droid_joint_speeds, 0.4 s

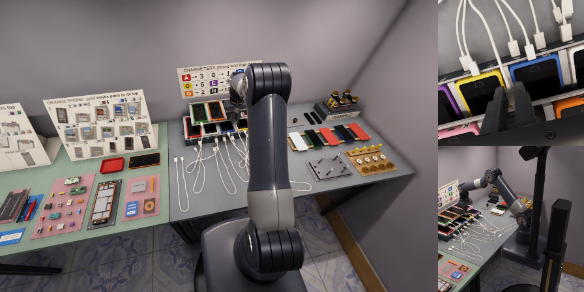R joints 6 54 60 0 66 -7, 629 -63 118, 0 0 -100, 0 100 0, 11. Torso joints 567. Base. Head -11 52. Camera 16 139 735, 60 -12 -79, -19 -98 0

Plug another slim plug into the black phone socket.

[0.02, 0.03, -0.06, 0.00, 0.02, -0.02, 1.00, 0.000, 0.000, 0.000, 0.000, 0.00, 0.00]
